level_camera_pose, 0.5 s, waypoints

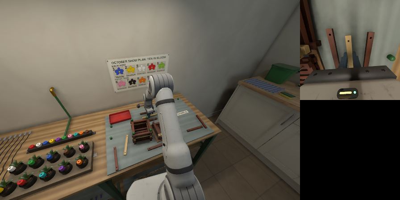R -15 697 647, 0 100 0, -37 0 93, 15. Camera 726, 0 62 79, 100 0 0
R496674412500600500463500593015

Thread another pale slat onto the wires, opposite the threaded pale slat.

R498652410500600500463500593000
